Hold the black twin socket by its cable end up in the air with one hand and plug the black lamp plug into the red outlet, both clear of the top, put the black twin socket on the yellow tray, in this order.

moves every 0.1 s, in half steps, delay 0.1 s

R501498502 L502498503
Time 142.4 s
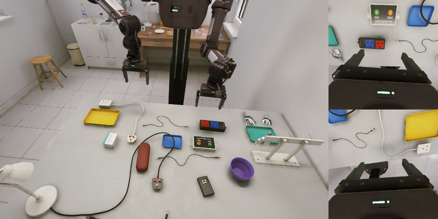C544 R463626433500600500401500516110e418527483 L560640399500600500401500516110e570598483

L501498502
L499496496496502501500
L495492484491504501500
L492490474488506503500
L489486464482510505500
L482480459476514507500
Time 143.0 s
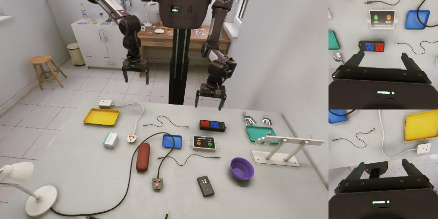C544 R463626433500600500401500516110e418527483 L558638394499600493402500520110e573598481

L476474453474516508500
R502498503 L470470450472520509500
L464468449469524511500e540490474
L461464452467526512500e549488473
L463462458468528514500e553486475
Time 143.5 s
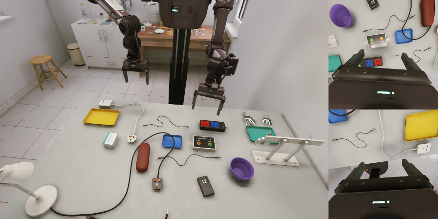C544 R463626433500600500401500516110e418527483 L549631380487594468407500538110e582596476

L465460465470532513500e557482474
L473460477473532513500e566478473
L487462487477530513500e579472474
L508468495482524512500e588466478
L532474501489518509500e592460483
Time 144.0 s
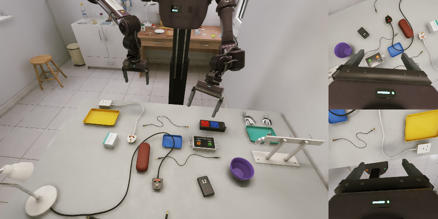C544 R463626433500600500401500516110e418527483 L542621373466581453421503562110e602590471

L550478508494512506500e592452487
L564482513499506506500e590448496
L571486520503502505500e587446501
L574490528507502503500e580442505
L574496535511500502500e573440509
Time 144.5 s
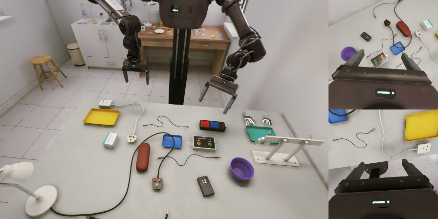C544 R464626433500600500401500516110e418527483 L558617376458578454426500567110e627576471

L575500541516498502500e566438514
L575502549517498501500e559440516
L573500550518496502500e552442521
L568502553520494501500e543448522
L566502553520494501500e538448521
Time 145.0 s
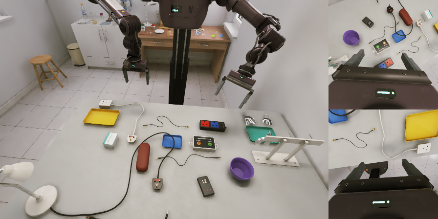C544 R464625433500600500401500516110e418527483 L576617386458583464425490565110e642563476

L560500551520492501500e531454522
L554498549518492502500e525460520
L546498544516492502500e519468518
L540498539513492501500e515474516
L529498533510494501500e509482511
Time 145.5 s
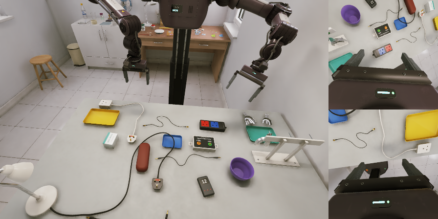C544 R464625433500600500401500516110e418527483 L594617400459588476420478556110e652548485

L521496525507496500500e505488504
L511498517506498501500
L503498508503500501500
hold
hold
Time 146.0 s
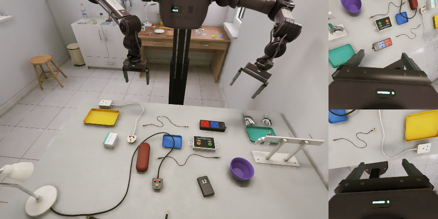C544 R464625433500600500401500516110e418527483 L598617404459589480419474552110e653546487

hold
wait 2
L497498507
L497496507
hold
hold
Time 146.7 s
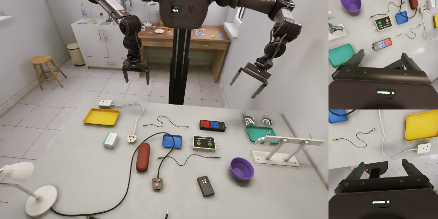C544 R464625433500600500401500516110e418527483 L598617404459589480419474552110e653545487

hold
B502499499
B507497496
B514494492
L494500499 B521490488
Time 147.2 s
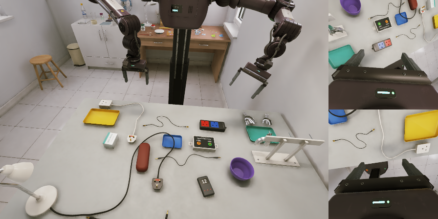C544 R461625431500600500402500517110e415527481 L595617402459589480419474553110e651545482

B527487484
B533484481
B537482478
B541480476
B544479474
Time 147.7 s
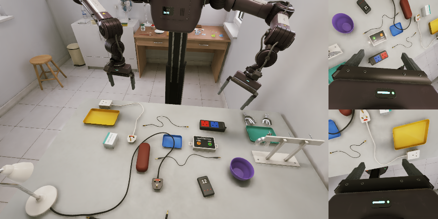C544 R440626420500600500403500525110e399527474 L571617380457589484424474559110e634546457

B545478473
B546478472
B546478473
B545478474
B543479475
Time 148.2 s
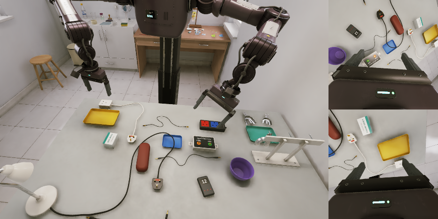C544 R412626407500600500406500535110e376527466 L538617354456589489430474567110e608545425

B539481477
B535483479
B530486482
B524489486
B518492490
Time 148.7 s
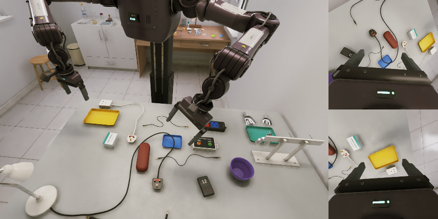C544 R390626400500600500409500542110e359527461 L511617338456589492435474572110e588545403

B511495493
hold
hold
hold
hold
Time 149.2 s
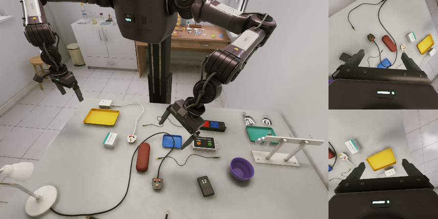C544 R387625400500600500410500543110e356527461 L508617336455589492436474573110e584545400

hold
hold
hold
hold
hold
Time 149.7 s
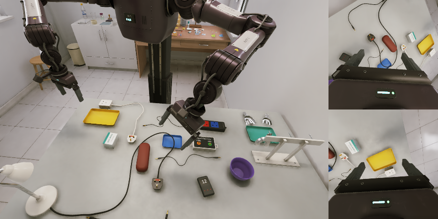C544 R387626399500600500410500543110e357527461 L508617335455589492436474573110e584545400

hold
R531486499494492487460 L491512494507488493460
R563472494486482476500 L482526480513476484460
R572468493484478472500 L476530475514470481460
R572468493484478472500 L477530477514468481500
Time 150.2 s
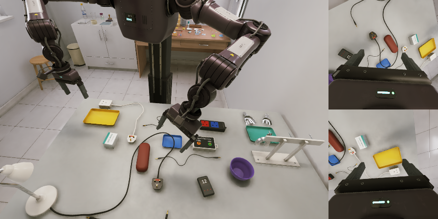C544 R396622399512599494407513534110e355527464 L506621333463593493426475563104e580550396

R572466493482480473500 L478530478514470481463e436520454
R575464494481480474500 L480528480512470482500e436500451
R573464495480480473500 L481526479510470482500e436494454
R573466495480480473500 L483528478508468480500e430494455
R572464493478482474500 L480528477508468480500e424490457
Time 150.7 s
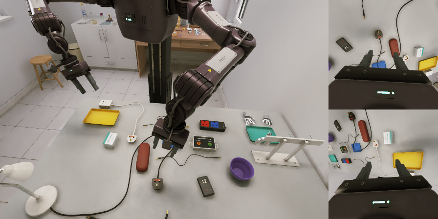C544 R418611395540589481410542508070e352530471 L500631325483598497407485532060e560553382

R572464493476482475500 L480528477507468481500e420486459
R572464493475484476500 L480526477506468480500e416486467
R567466497478484478500 L484524479504470481500
R540478500486490485500 L491514489501482487500
R516492502 L497504499
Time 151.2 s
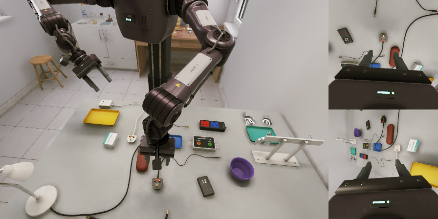C544 R435603393560575472420559486070e352533473 L495638319500600500400500506060e541551374

hold
hold
hold
hold
R497500502 L499500503
